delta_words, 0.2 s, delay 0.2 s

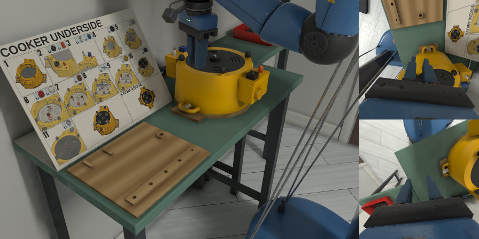R 313 337 1102, 0 100 0, -75 0 -66, 38. L 42 339 801, 1 100 0, -54 0 84, 19. Base. Camera 520, 0 54 84, 100 0 0

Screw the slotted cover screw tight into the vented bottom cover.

R right 0 tipaway 0 L left 22 up 2 near 54 ccw 30 B500500500
